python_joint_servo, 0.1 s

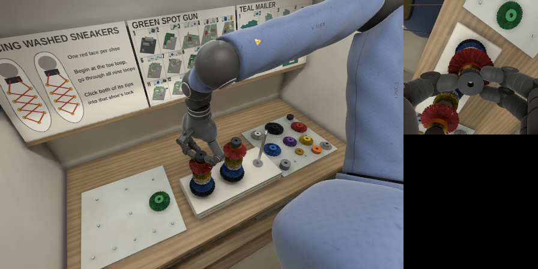R joints 144 34 -107 129 -73 44 166, 508 -102 1042, 0 0 -100, 95 31 0, 28, tips 0 -28 158, 15 22 160, -15 23 160. Torso joints 447. Base. Camera 152 131 1542, 61 -41 -68, -57 -82 -2
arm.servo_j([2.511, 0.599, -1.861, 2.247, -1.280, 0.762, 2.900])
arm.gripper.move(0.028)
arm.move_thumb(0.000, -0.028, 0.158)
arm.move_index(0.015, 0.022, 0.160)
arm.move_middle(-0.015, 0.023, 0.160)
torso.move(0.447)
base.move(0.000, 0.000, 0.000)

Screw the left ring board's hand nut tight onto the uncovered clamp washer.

arm.servo_j([2.517, 0.595, -1.874, 2.249, -1.267, 0.763, 2.899])
arm.gripper.move(0.013)
arm.move_thumb(0.000, -0.023, 0.156)
arm.move_index(0.015, 0.018, 0.158)
arm.move_middle(-0.015, 0.019, 0.158)
torso.move(0.448)
